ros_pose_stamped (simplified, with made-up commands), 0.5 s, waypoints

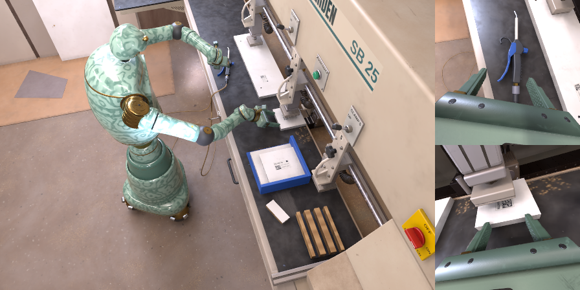R 729 -179 921, 87 0 -50, 0 -100 0, 72. L 533 232 995, 26 52 -82, 89 -45 0, 85. Base. Camera 207 -1275 2379, 10 57 -82, 97 -23 -4
right_pose: {position: {x: 0.7287, y: -0.1792, z: 0.9211}, orientation: {x: 0.866, y: -0.001, z: 0.500, w: 0.000}}
right_gripper: {position: 0.0716}
left_pose: {position: {x: 0.5332, y: 0.2316, z: 0.9954}, orientation: {x: -0.811, y: -0.501, z: -0.256, w: 0.160}}
left_gripper: {position: 0.0847}
base: {forward: 0.0000, left: 0.0000, turn_left: 0.000}

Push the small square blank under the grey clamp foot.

right_pose: {position: {x: 0.6885, y: -0.1796, z: 0.9680}, orientation: {x: 0.861, y: -0.004, z: 0.509, w: 0.003}}
right_gripper: {position: 0.0200}
left_pose: {position: {x: 0.5343, y: 0.2315, z: 0.9948}, orientation: {x: -0.811, y: -0.501, z: -0.255, w: 0.161}}
base: {forward: 0.0004, left: 0.0001, turn_left: 0.001}
